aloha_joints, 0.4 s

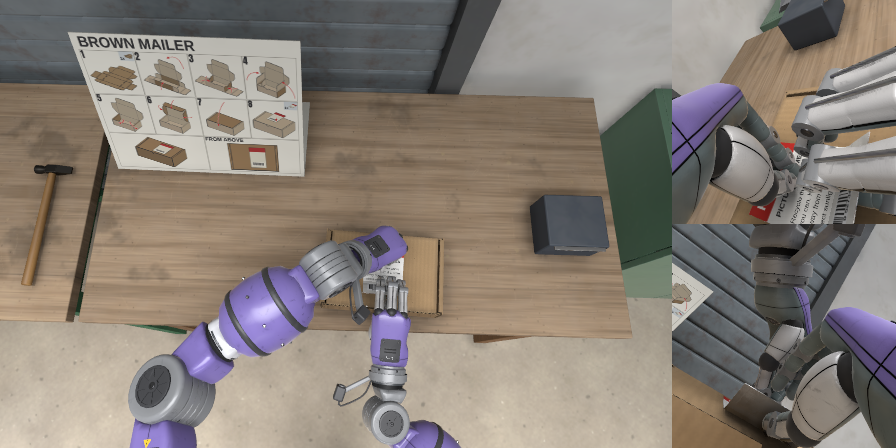R joints 56 21 -56 105 -52 -51 79, 601 7 953, 86 13 -50, 49 8 87, 20, tips 15 28 124, 21 63 126, 4 63 125, -12 63 122. L joints 97 21 -64 72 64 -59 3, 659 14 935, 6 -5 -100, -75 66 -8, 0, tips 14 -44 123, 21 -52 126, 4 -50 125, -12 -51 122. Torso joints 411. Base. Camera 451 60 1784, 29 7 -95, 24 -97 0
[1.699, 0.374, -1.121, 1.253, 1.116, -1.023, 0.051, 0.00, 0.014, -0.044, 0.123, 0.021, -0.052, 0.126, 0.004, -0.050, 0.125, -0.012, -0.051, 0.122, 0.986, 0.364, -0.982, 1.839, -0.913, -0.884, 1.376, 0.21, 0.015, 0.028, 0.124, 0.021, 0.063, 0.126, 0.004, 0.063, 0.125, -0.012, 0.063, 0.122, 0.411, 0.000, 0.000, 0.000]

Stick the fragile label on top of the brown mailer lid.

[1.695, 0.390, -1.146, 1.286, 1.114, -1.019, 0.081, 0.01, 0.016, -0.049, 0.122, 0.021, -0.046, 0.124, 0.005, -0.048, 0.124, -0.012, -0.050, 0.122, 0.971, 0.377, -0.982, 1.880, -0.906, -0.901, 1.356, 0.23, 0.015, 0.027, 0.125, 0.021, 0.063, 0.126, 0.004, 0.063, 0.125, -0.012, 0.063, 0.122, 0.411, 0.000, 0.000, 0.000]
